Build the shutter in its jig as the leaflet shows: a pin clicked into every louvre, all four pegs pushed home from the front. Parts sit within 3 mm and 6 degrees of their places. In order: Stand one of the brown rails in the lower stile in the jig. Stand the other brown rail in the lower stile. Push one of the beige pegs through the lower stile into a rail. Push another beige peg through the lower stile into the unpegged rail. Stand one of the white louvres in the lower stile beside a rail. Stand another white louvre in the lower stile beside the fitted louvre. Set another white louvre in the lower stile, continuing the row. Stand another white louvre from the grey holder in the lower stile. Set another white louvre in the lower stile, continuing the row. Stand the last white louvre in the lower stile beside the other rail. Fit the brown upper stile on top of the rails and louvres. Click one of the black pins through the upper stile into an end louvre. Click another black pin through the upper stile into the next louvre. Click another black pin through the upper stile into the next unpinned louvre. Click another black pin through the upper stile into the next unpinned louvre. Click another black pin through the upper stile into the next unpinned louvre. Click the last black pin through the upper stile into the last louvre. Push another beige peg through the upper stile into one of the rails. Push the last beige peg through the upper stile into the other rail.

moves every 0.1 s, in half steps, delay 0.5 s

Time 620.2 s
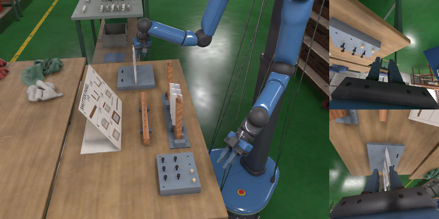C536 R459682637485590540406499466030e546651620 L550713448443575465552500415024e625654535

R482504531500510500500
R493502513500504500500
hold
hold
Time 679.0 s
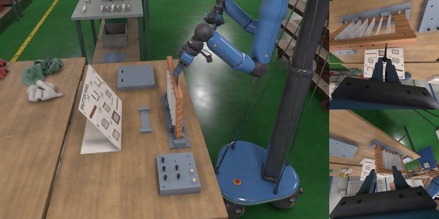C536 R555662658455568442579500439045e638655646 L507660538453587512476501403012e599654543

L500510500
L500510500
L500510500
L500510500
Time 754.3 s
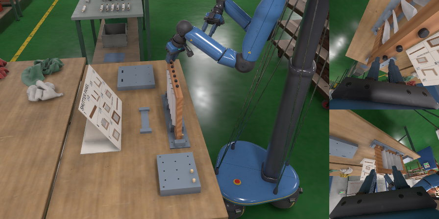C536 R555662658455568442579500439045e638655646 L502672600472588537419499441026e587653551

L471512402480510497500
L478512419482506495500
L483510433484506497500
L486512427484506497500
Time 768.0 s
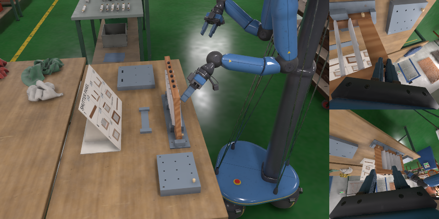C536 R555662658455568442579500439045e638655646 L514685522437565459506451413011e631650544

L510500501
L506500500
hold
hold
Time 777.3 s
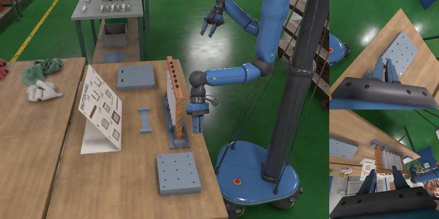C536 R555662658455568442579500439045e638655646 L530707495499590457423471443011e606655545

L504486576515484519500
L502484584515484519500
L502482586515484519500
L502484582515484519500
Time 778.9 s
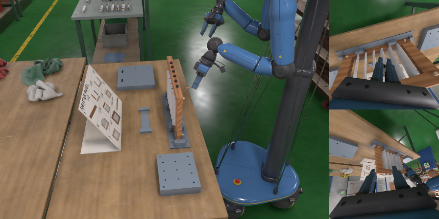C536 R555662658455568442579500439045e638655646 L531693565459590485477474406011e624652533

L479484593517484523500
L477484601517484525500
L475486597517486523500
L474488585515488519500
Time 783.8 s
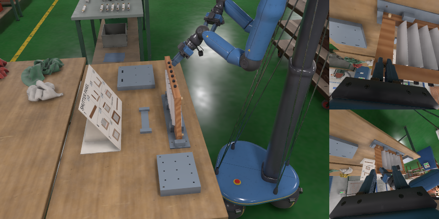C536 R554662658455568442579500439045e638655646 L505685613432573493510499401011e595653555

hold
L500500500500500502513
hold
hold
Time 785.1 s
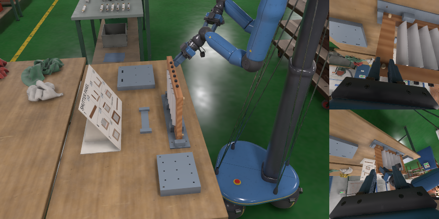C536 R555662658455568442579500439045e638655646 L507685613430571492510500401024e597654554

L558454505500500498500
L548458504
L534470504
L520482503
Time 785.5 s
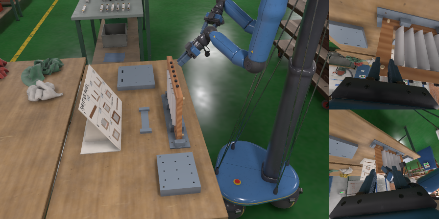C536 R555662658455568442579500439045e638655646 L516684614430571492510500401024e599654551

L508492500
hold
hold
hold
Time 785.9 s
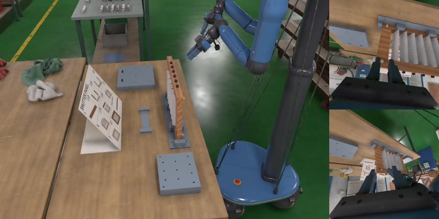C536 R555662658455568442579500439045e638655646 L528675615430571493510500400024e602654549

hold
hold
hold
hold
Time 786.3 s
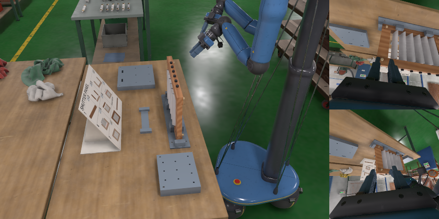C536 R555662658455568442579500439045e638655646 L531673615430571493510500401024e602654549

hold
hold
hold
hold
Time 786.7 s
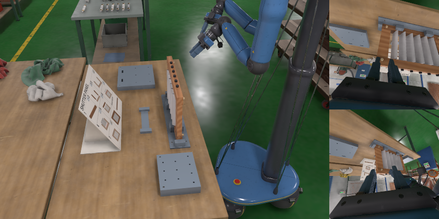C536 R555662658455568442579500439045e638655646 L531673615430571493510500401024e602654549

hold
hold
hold
hold
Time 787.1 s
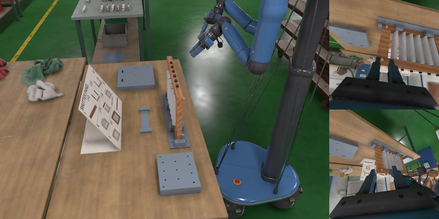C536 R555662658455568442579500439045e638655646 L531673615430571493510500401024e602654549

done
